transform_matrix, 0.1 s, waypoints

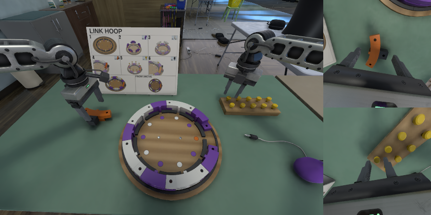R 540 -292 69, 0 0 -100, -56 -83 0, 35. L 429 270 74, 0 0 -100, -99 11 0, 88. Base. Head 2 47. Camera 120 2 417, 68 2 -73, 3 -100 0
right matrix: 0.829 -0.560 -0.001 0.540 -0.560 -0.829 -0.001 -0.292 -0.001 0.002 -1.000 0.069; gripper: 0.035
left matrix: -0.112 -0.994 0.003 0.429 -0.994 0.112 -0.004 0.270 0.003 -0.004 -1.000 0.074; gripper: 0.088
base: 0.000 0.000 0.000
head: 0.030 0.821

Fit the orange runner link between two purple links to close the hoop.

right matrix: 0.828 -0.560 -0.001 0.540 -0.560 -0.828 -0.001 -0.293 -0.001 0.002 -1.000 0.069
left matrix: -0.108 -0.994 0.001 0.427 -0.994 0.108 0.001 0.282 -0.001 -0.001 -1.000 0.070
head: 0.028 0.821
